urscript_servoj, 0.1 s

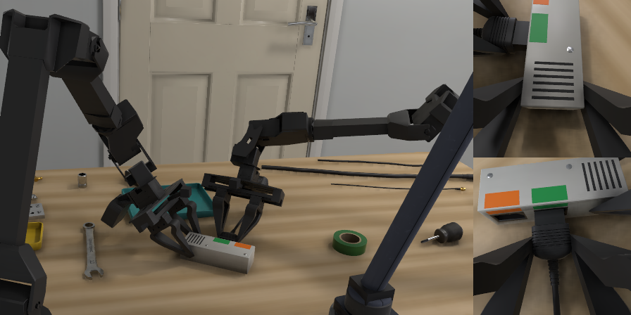R joints 55 57 46 40 77 87, 296 85 18, -47 41 -78, 66 75 -1, 30. L joints 34 21 114 48 60 54, 285 160 16, -41 -49 -76, -77 64 0, 41. Camera -527 455 535, 85 -38 -37, -38 -92 8
servoj([0.9574, 0.9925, 0.7942, 0.6907, 1.3410, 1.5234]) # right
rq_move(139) # right
servoj([0.5942, 0.3695, 1.9969, 0.8352, 1.0481, 0.9386]) # left
rq_move(95) # left

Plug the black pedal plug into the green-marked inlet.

servoj([0.9598, 1.0002, 0.7826, 0.6889, 1.3413, 1.5334]) # right
rq_move(158) # right
rq_move(133) # left
